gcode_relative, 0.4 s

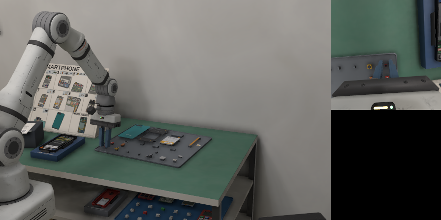R 542 -64 827, -14 0 -99, 5 100 0, 16. Base. Camera -952 -996 1539, 87 39 -31, 41 -91 -1

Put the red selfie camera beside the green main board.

G91 G1 X0.2 Y0.0 Z-0.7 A-0.1 B-0.4 C0.0 S13.0
